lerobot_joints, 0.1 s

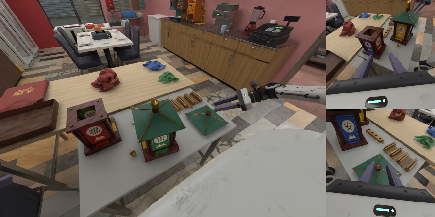R joints 92 98 -126 69 -14 59 -109, 384 -570 135, 59 52 -61, 66 -75 0, 46. L joints -9 72 14 112 -66 61 -50, 449 284 267, 41 -71 -58, -87 -50 0, 62. Torso joints 396. Base. Head -32 45. Camera 139 -43 607, 60 -37 -71, -53 -85 0
{"right_j1.pos": 91.8, "right_j2.pos": 97.6, "right_j3.pos": -126.2, "right_j4.pos": 69.0, "right_j5.pos": -14.3, "right_j6.pos": 59.4, "right_j7.pos": -108.6, "right_grip.pos": 36, "left_j1.pos": -8.9, "left_j2.pos": 71.9, "left_j3.pos": 13.6, "left_j4.pos": 112.4, "left_j5.pos": -66.0, "left_j6.pos": 60.8, "left_j7.pos": -49.5, "left_grip.pos": 48, "t1.pos": 396.1, "forward.pos": 0.0, "left.pos": 0.0, "turn_left.pos": 0.0, "pan.pos": -31.9, "tilt.pos": 45.1}

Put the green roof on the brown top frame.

{"right_j1.pos": 87.1, "right_j2.pos": 96.8, "right_j3.pos": -128.3, "right_j4.pos": 65.8, "right_j5.pos": -5.0, "right_j6.pos": 61.9, "right_j7.pos": -117.0, "right_grip.pos": 36, "left_j1.pos": -8.9, "left_j2.pos": 71.8, "left_j3.pos": 13.5, "left_j4.pos": 112.4, "left_j5.pos": -66.1, "left_j6.pos": 60.7, "left_j7.pos": -49.6, "left_grip.pos": 48, "t1.pos": 397.1, "forward.pos": 0.0, "left.pos": 0.0, "turn_left.pos": 0.0, "pan.pos": -31.7, "tilt.pos": 45.1}
